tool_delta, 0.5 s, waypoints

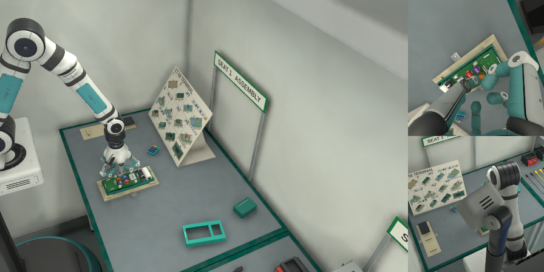R -261 1098 1051, 3 100 -5, -46 6 89, 20, tips 0 0 146, 26 -9 108, 16 22 108, -16 22 108, -26 -8 108. Base. Camera 1182, 5 64 77, 100 -7 0

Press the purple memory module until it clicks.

R500500499493500499501t500500500i500500501m500500500r500500500l500500501 B500500500
